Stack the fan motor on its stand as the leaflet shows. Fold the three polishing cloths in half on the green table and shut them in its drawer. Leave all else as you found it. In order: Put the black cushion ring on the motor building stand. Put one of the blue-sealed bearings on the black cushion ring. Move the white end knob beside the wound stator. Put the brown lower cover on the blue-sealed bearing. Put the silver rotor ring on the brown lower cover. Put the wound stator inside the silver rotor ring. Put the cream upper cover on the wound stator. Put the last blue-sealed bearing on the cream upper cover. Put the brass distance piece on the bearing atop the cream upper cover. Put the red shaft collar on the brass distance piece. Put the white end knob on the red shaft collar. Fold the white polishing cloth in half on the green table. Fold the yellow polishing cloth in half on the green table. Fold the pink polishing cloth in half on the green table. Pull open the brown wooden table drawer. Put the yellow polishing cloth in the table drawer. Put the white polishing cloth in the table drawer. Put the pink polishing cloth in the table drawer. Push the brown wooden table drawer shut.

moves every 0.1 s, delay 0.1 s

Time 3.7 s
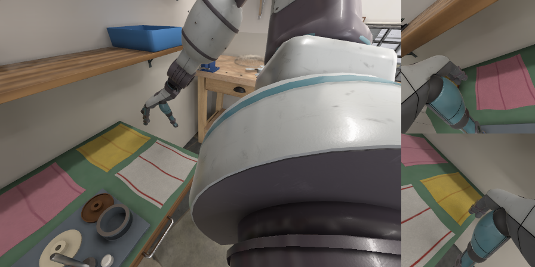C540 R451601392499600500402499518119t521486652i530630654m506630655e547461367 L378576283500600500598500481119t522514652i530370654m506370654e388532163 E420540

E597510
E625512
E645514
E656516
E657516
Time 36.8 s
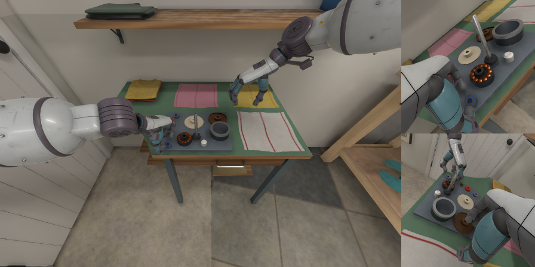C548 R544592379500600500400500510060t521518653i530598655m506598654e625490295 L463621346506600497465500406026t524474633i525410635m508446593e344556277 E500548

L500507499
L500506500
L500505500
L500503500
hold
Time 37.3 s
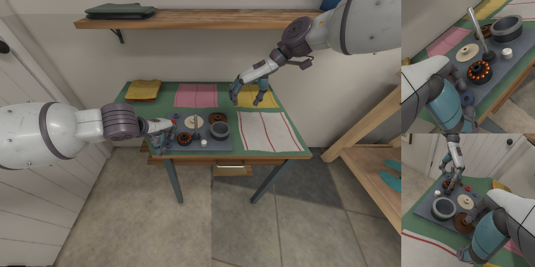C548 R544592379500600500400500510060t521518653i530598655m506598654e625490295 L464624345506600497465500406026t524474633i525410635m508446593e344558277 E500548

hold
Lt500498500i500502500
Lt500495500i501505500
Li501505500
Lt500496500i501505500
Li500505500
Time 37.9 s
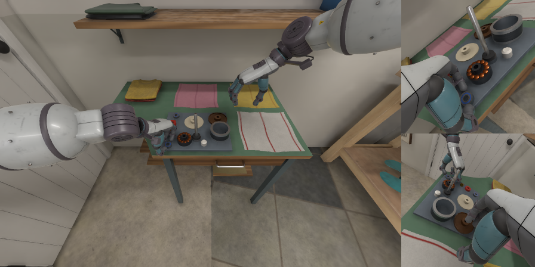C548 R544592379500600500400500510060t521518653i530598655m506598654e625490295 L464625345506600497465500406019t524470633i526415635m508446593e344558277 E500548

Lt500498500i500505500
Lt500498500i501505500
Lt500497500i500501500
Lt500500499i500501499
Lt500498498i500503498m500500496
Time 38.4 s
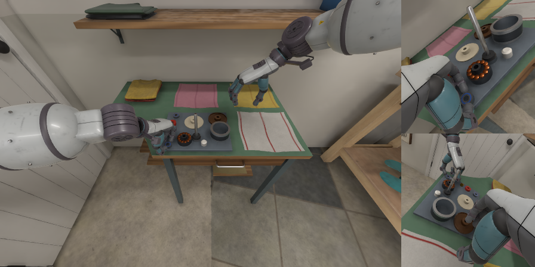C548 R544592379500600500400500510060t521518653i530598655m506598654e625490295 L464625345506600497465500406014t524467634i526419636m508446593e344558277 E500548

Lt500499499
Lt500497499i500504499m500500496
Lm500500496
Li501504499m500500496
Lm500500496
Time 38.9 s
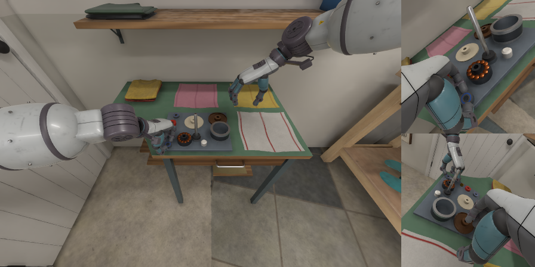C548 R544592379500600500400500510060t521518653i530598655m506598654e625490295 L464625345506600497465500406013t524466633i526420635m508446587e344558277 E500548

Lm500500496
L500498500
L500495500m500499497
L500492500
L500492500
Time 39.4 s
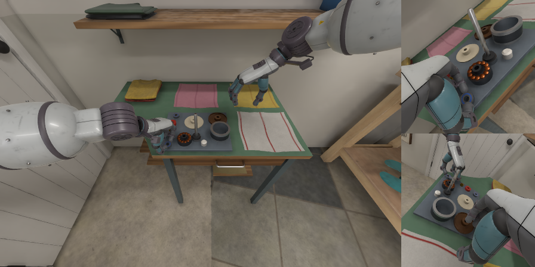C548 R544592379500600500400500510060t521518653i530598655m506598654e625490295 L464623345506600497465500406013t524466633i526420635m508445581e344557277 E500548

L500492500e500493501
L500493500
L501492500
L501492500
L500492500
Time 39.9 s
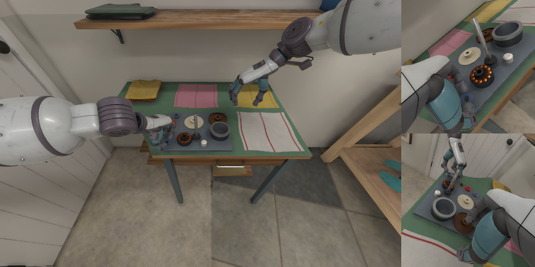C548 R544592379500600500400500510060t521518653i530598655m506598654e625490295 L464619345506600497465500406013t524466633i526420635m508445581e344555277 E500548

L500493500
hold
L500499500
hold
hold
L501493500
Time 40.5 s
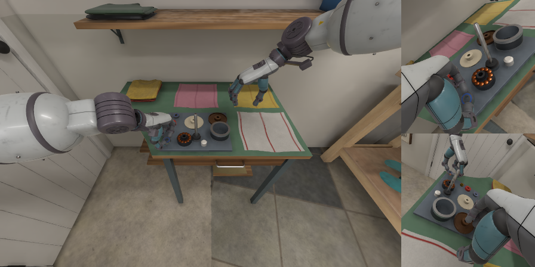C548 R544592379500600500400500510060t521518653i530598655m506598654e625490295 L464617345506600497465500406013t524466633i526420635m508445581e344554277 E500548

L502486501
L504477502
L505472503
L505468503e504485508
L505469503e504485508
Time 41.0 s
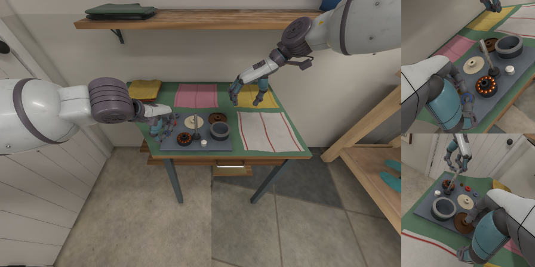C548 R544592379500600500400500510060t521518653i530598655m506598654e625490295 L465607346506600497465500406013t524466633i526420635m508445581e344551278 E500548

L505468504e504484508
L505469504
L505469503
L506471503
L511477504499503501500
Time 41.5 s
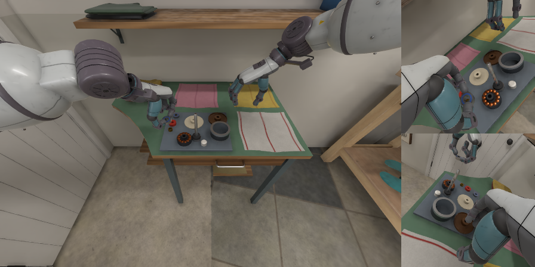C548 R544591378500600500400500510060t521518653i530598655m506598654e625490295 L468590348506600498465500406013t524466633i526420635m508445581e346543282 E500548

L516484506497507502500
L522492508495511502500
L526498509495514502500e523494526
L529501509495515503500e525494528
L529501509495514503500e527495528
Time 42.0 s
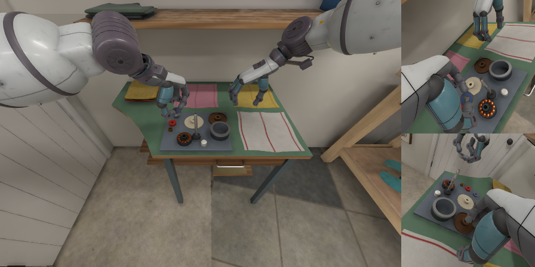C548 R544592378500600500400500510060t521518653i530598655m506598654e625490294 L478584351502600490449492414013t524466633i526420635m508445581e354540293 E500548

L528504509495512502500
L526506508496509501500
L521508506498505501500
L515507504
L508505502
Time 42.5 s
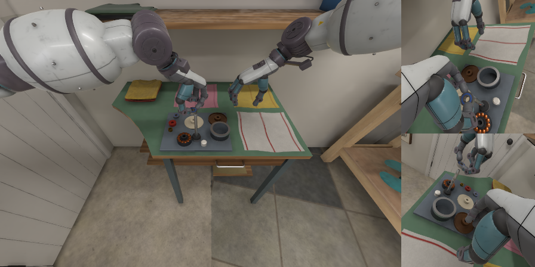C548 R544592379500600500400500510060t521518653i530598655m506598654e624490295 L492587355496599483436485425013t524466633i526420635m508445581e367540305 E500548

hold
hold
hold
L501501499500500499500
L501502499
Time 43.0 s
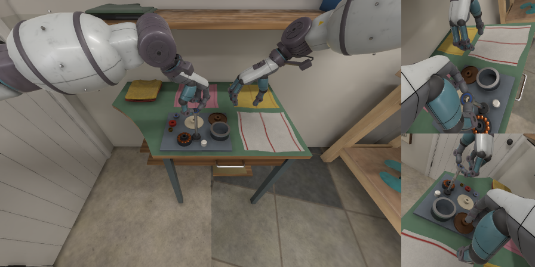C548 R544592379500600500400500510060t521518653i530598655m506598654e625491295 L493588355496599484436485425013t524466633i526420635m508445581e369541307 E500548

L500504500
L500506500
L500507500
L500507500
L500506500
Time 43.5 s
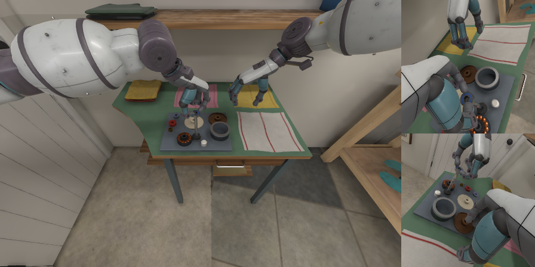C548 R544592379500600500400500510060t521518653i530598655m506598654e625491295 L493591355497599484436485425013t524466633i526420635m508445581e369542307 E500548

L500506500
L500506500
L500506500t501498499i500504499
hold
L500501500
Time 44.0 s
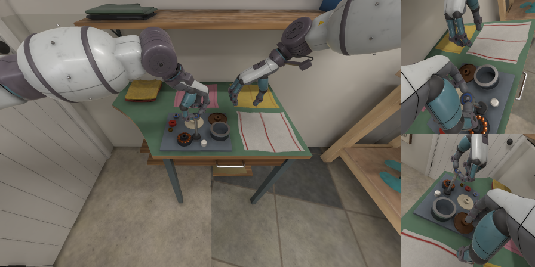C548 R544592379500600500400500510060t521518653i530598655m506598654e625491295 L493594355497599484436485425013t525466633i526421635m508445581e369544307 E500548

hold
hold
L500503500e500498500
L500507500
L500510500
L500513499
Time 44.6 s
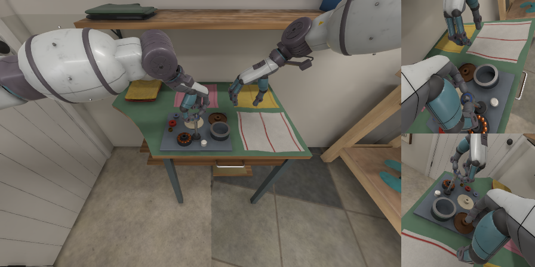C548 R544592379500600500400500510060t521518653i530598655m506598654e625491295 L493596355497599484436485425013t525466633i526421636m508445581e369544307 E500548

L500515500
L500516500
L500515500499500500500
L500514500
L500515500
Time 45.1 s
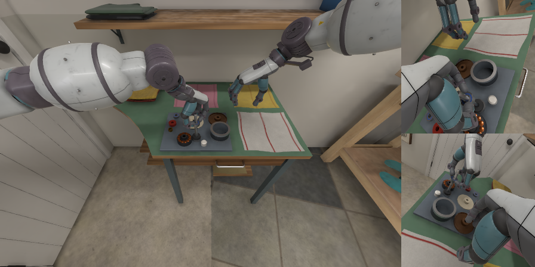C548 R544592379500600500400500510060t521518653i530598655m506598654e625491295 L493603355497598483436485425013t525466633i526421636m508445581e369548306 E500548

L500515500e500504500
L500515500
L500514500
L500511500
L500508500
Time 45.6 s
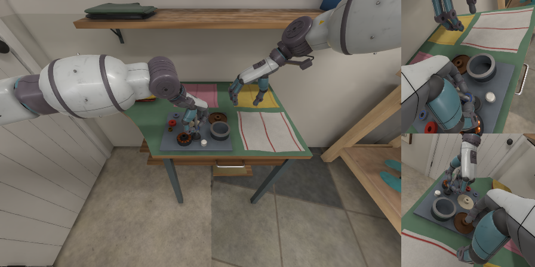C548 R544591378500600500400500510060t521518653i530598655m506598654e625490294 L493611355496598483436485425013t525466633i526421636m508445581e369551306 E500548

hold
L500502500
hold
hold
L500501500
L500503500
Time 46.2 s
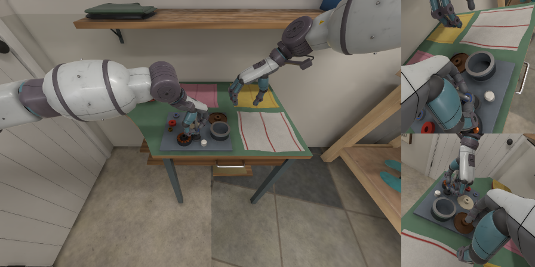C548 R544591378500600500400500510060t521518653i530598655m506598654e625490294 L493613355497598483436485425013t525466633i526421636m508445581e369552306 E500548

L500503500
hold
hold
Lt499499499i500503499
Lt500499500i500501500
Lt500501500i500499500
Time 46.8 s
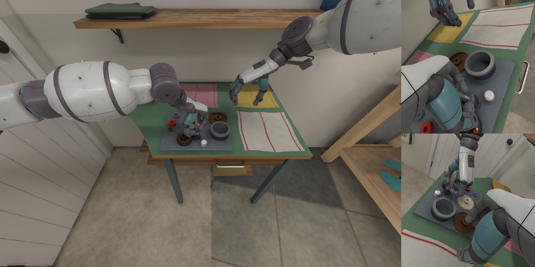C548 R544591378500600500400500510060t521518653i530598655m506598654e625490295 L493614355497598483436485425013t525466633i526421636m508445581e369553306 E500548

hold
Lt500501500i500499500
Lt500503500i500496500m500501503
Lt499506500i499493500m500501507
Lt499507500i499492499m500501509
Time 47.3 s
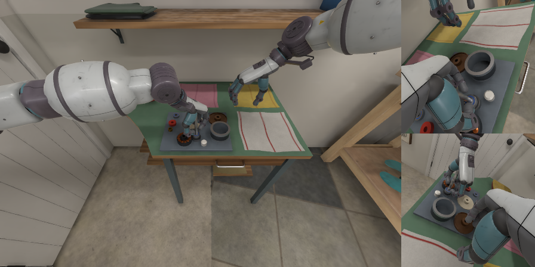C548 R544591378500600500400500510060t521518653i530598655m506598654e625490295 L493614355497598483436485425017t525469633i526417636m508445582e369553306 E500548

Lt499504500m500500507
Lt500501500m500500505
hold
hold
L500492500
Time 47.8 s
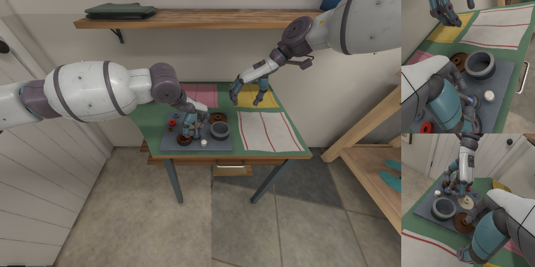C548 R544591378500600500400500510060t521518653i530598655m506598654e625490295 L493614355497598483436485425025t524474633i525411635m508446592e369553306 E500548

L500483500m500500501
L500472500e501484502
L500465499e501481502
L500461500e501479502
L500462500
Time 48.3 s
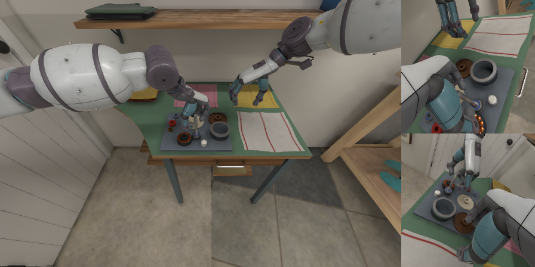C548 R544592379500600500400500510060t521518653i530598655m506598654e625490295 L493602355497598483436485425025t524474633i525411635m508446593e369548306 E500548

L500461500
L500463500
L500469500
L501478500e503485502
L500489500e502490501
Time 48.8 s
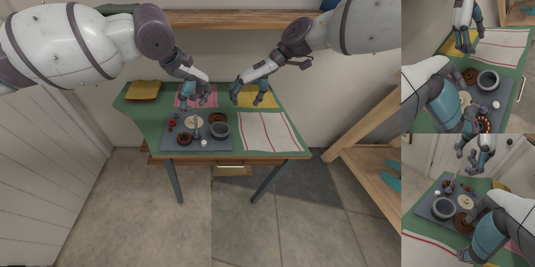C548 R544592379500600500400500510060t521518653i530598655m506598654e625490295 L493583355497599483436485425025t524474633i525411635m508446593e369539307 E500548

Le500497500
hold
hold
Li500500501
Lt500502505i499495507
Lt500512515i497483516
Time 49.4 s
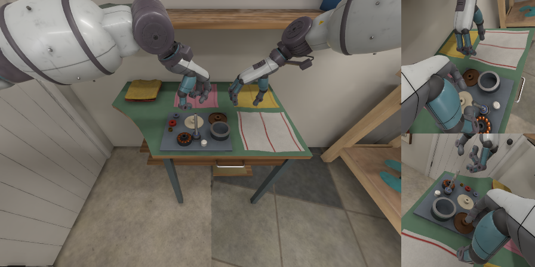C548 R544592379500600500400500510060t521518653i530598655m506598654e625490295 L493581355497598483436485425025t524474633i525411635m508446593e369537307 E500548

Lt500527519i497470517
L500500500t499533512i499472509
Lt498525503i500480501
Lt497512499
Lt498506498
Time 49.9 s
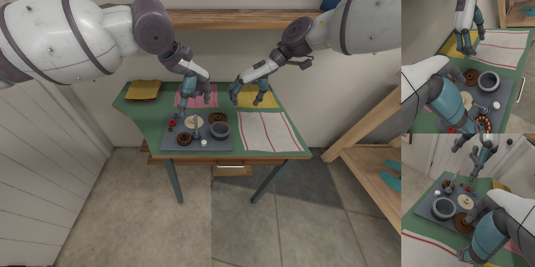C548 R544592379500600500400500510060t521518653i530598655m506598654e625490295 L493581355497598483436485425078t523508653i522374653m508446593e369537307 E500548

Lt499502499
hold
Lt500495501i500506502
L501500499501502500500t500496502i500504502
L503500497503505501500t500495501i500505501
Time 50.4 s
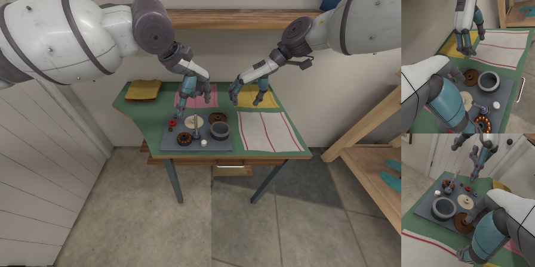C548 R544592379500600500400500510060t521518653i530598655m506598654e625490295 L493581355497598483436485425083t521512652i522372653m508446593e369537307 E500548

L505501495505509501500t500493501i500507501
L507501492507513501500i499505500
L507501491508514501500t500493500i500503499
L507500492509514501500t500492500i500503498
L507501492509514501500t500490500
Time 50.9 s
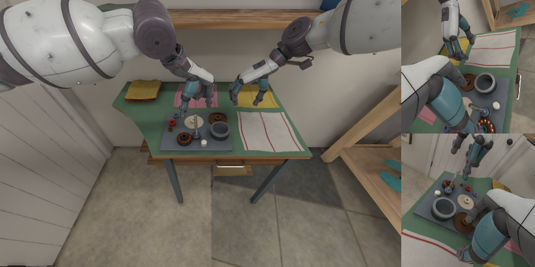C548 R544592379500600500400500510060t521518653i530598655m506598654e625490295 L496582352493600494424491436066t521502654i521385657m508446593e369538307 E500548

L507501492509515501500t500490500i500504499
L507501491508515501500t500490500i500507500e499500499
L507501491508514501500t500490500i500509500e499499499
L506502492509514501500t500491500i500510500e498499498
L506503492509514501500t500491500i500510500e498501498
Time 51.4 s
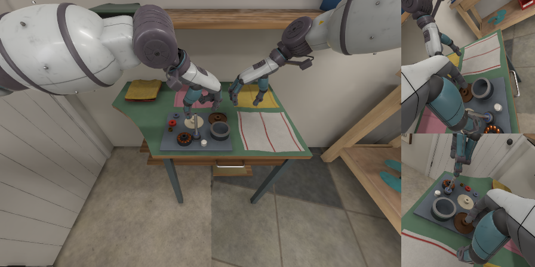C548 R544592379500600500400500510060t521518653i530598655m506598654e625490295 L499582349491599513409498458046t521487654i522395655m508446593e369538307 E500548

L505507493507512501500t500492500i500511500e499506499
L504513495504508501500t500491500i500511500e500509500
L502520498502504500500t500492500i500506500e499512499
L500525499t500497500i501505500e498513498
L499527499t500501500i500502500
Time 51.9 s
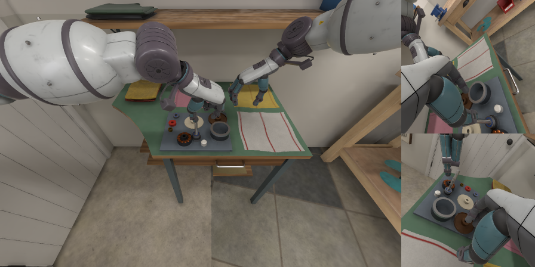C548 R544592379500600500400500510060t521518653i530598655m506598654e625490295 L502586346493597525403500474026t521474654i522410655m508446593e368541306 E500548

L500528500t501497499i501506499m500500499
L500528500t500498500i500502500m500499500
L500528500t500497499i500503499m500500499
L500528500t499500500i500499500m500500501
L500528500t500499500e500513498
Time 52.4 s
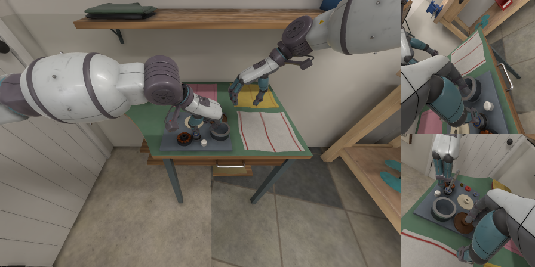C548 R544591378500600500400500510060t521518653i530598655m506598654e625490294 L502602346494597525403500475020t522470653i523415655m508446592e368550305 E500548

L500524500
L500518500
L500511500
hold
L500500500
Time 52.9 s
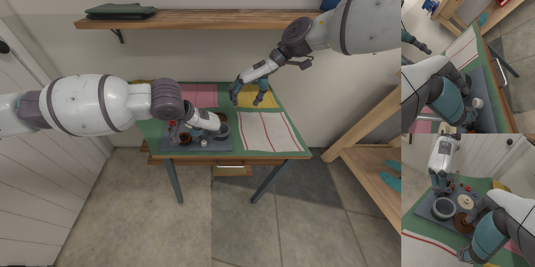C548 R544592379500600500400500510060t521518653i530598655m506598654e625490295 L502613346494597525403500475019t521469653i523414655m509446593e368556305 E500548

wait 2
L500501500
L500503500
L499506500
L499508501500501500500
L500509501
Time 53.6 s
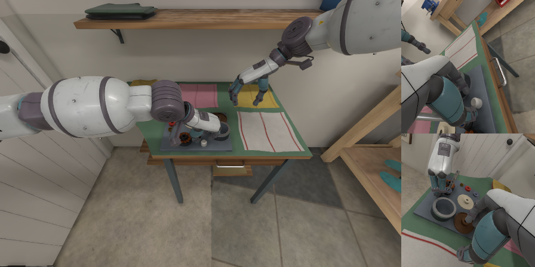C548 R544592379500600500400500510060t521518653i530598655m506598654e625490295 L502614346494597525403500475019t521469653i523414655m509446593e368557304 E500548

L500509500
L500508499
L500506500
L500504500
hold
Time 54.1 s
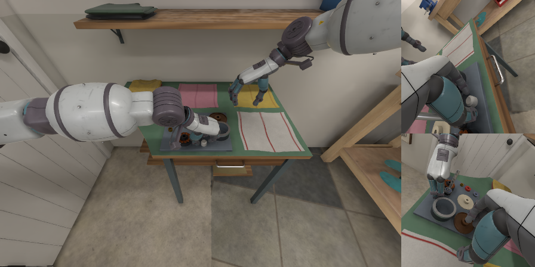C548 R544592379500600500400500510060t521518653i530598655m506598654e625490295 L502619346494597525403500475019t521469653i523414655m509446593e368559304 E500548

L500500500
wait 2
Lt500496500i500503500
Lt500495500i500504500
Li500504500
Lt500496500i500504500
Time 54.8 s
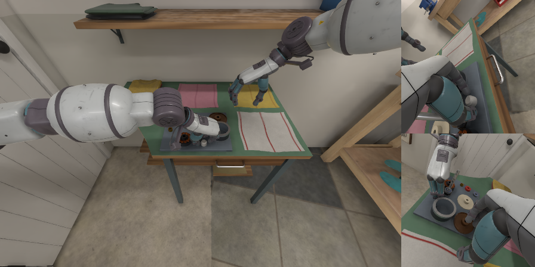C548 R544592379500600500400500510060t521518653i530598655m506598654e625490295 L502619346494597525403500475015t522466653i523416655m509446593e368559304 E500548

Lt500497500i500504500
Lt500496500i501504500
Lt500496500i501504500
Lt500498499i500502499m500500499
Lt500495498i500505498m500500496
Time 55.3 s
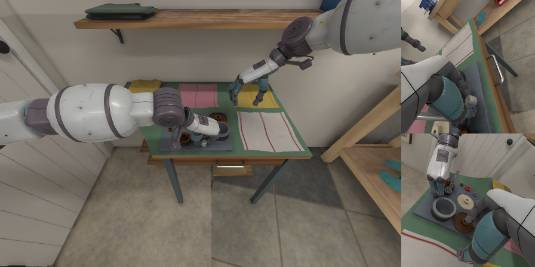C548 R544592379500600500400500510060t521518653i530598655m506598654e625490295 L502619346494597525403500475008t522462653i524421655m508446593e368559304 E500548

hold
Lm500500496
Lm500500496
Lm500500496
Lm500500496
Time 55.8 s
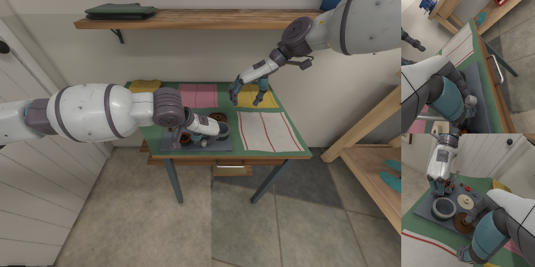C548 R544592379500600500400500510060t521518653i530598655m506598654e625490295 L502619346494597525403500475008t521462653i523421654m509446588e368559304 E500548

hold
L500498500t501495499m500500496
L500495499
L500493499
L500493499
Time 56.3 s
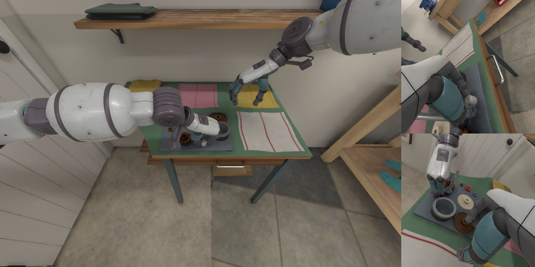C548 R544592379500600500400500510060t521518653i530598655m506598654e625490295 L502619346494597525403500475008t522462653i523421654m509446582e368559304 E500548

L501493499e501492502
L501493499e501492502
L500493499
L500493499
L500495500
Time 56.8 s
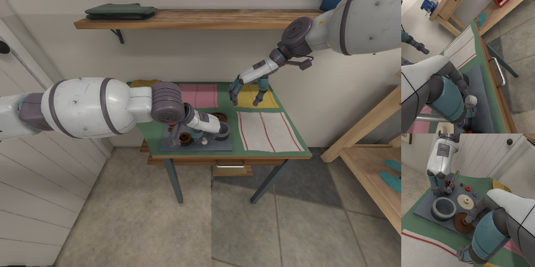C548 R544592379500600500400500510060t521518653i530598655m506598654e625490295 L502615346494597525403500475008t522461653i523421654m509446581e368556304 E500548

hold
hold
L497495497
L494490493
L487487490
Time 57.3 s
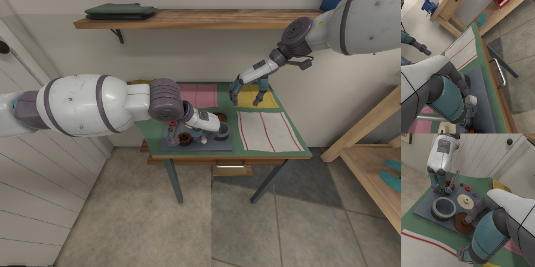C548 R544592379500600500400500510060t521518653i530598655m506598654e625490294 L501612345494597525403500475008t522461653i523421654m509446581e367555304 E500548

L481489490
L475493494
L472497498
L469499500e478492477
L469500500
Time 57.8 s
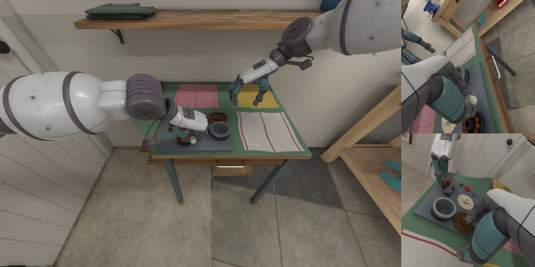C548 R544592379500600500400500510060t521518653i530598655m506598654e625490295 L489608342494596526403500475008t522461653i523421654m509446581e358552296 E500548

L469500500
L470501501
L473502503500495501500
L477503505500491501500
L482504506500487500500
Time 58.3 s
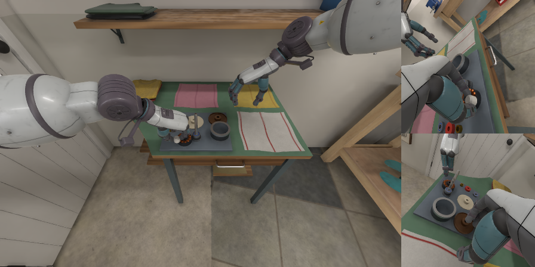C548 R544591379500600500400500510060t521518653i530598655m506598654e625490295 L474608342492596525404500471008t522461653i523421654m509446581e347550283 E500548

L484505507500485500500
L485506508500484500500e496501494
L486506508501485500500
L488509506501487500500
L491514504501490500500
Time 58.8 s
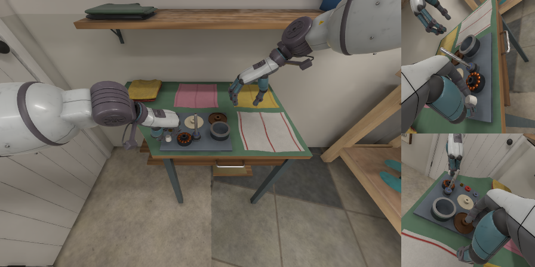C548 R544592379500600500400500510060t521518653i530598655m506598654e625490295 L466611346487597523414500449008t522461653i523421654m509446581e344551278 E500548

L495516502500494501500
L498514501500498501500
L500509500
hold
hold
